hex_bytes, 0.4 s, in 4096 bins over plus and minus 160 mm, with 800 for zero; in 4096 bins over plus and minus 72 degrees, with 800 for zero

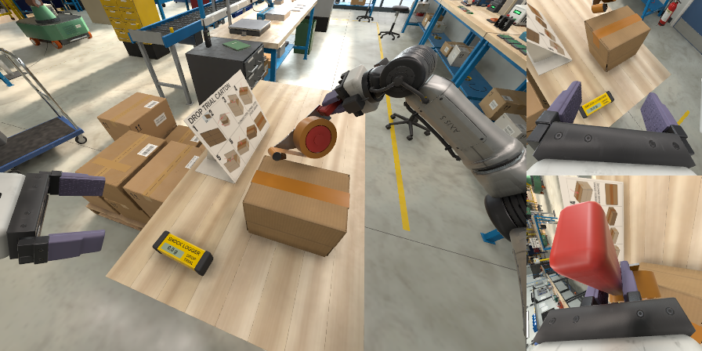R 182 269 476, -51 67 54, 73 67 -14, 22. L -254 256 145, 72 58 38, 46 0 -89, 94. Base. Head -12 50. Camera 625, 0 77 64, 100 0 0

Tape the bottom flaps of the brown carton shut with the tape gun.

8F4C7C9FF711755C5EFF5800800800800800800010800800800800800
